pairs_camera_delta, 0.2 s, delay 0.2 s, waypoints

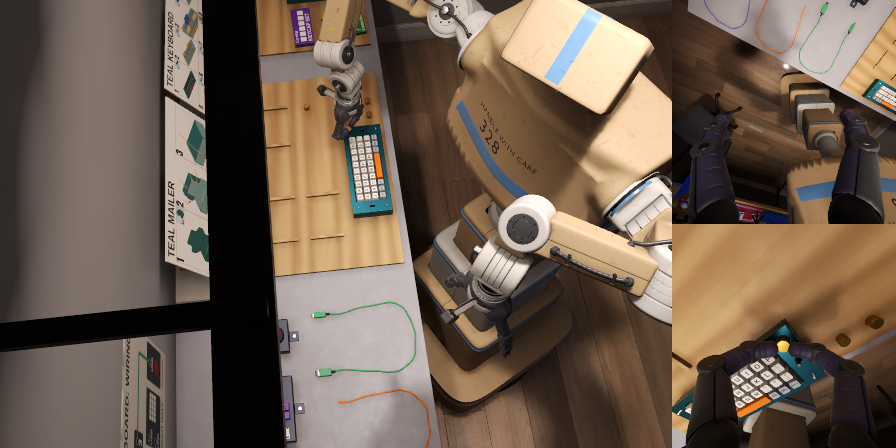R 34 -249 1862, 4 41 91, 56 -76 32, 10, tips 0 -14 130, 0 12 131. L 240 156 1198, 4 42 91, -56 -74 37, 126, tips 0 75 146, 0 -74 147. Base. Camera 1633, -3 -42 -91

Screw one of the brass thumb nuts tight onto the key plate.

R: position x=+0 y=+1 z=+0 rotation rx=+1.7 ry=+21.3 rz=+47.1 grip=-10 thumb thumb_x=+0 thumb_y=+14 thumb_z=-8 index index_x=+0 index_y=-21 index_z=-14 | L: position x=+0 y=+0 z=+0 rotation rx=+0.0 ry=-0.1 rz=+0.0 | base forward=+0 left=+0 turn_left=+0.0
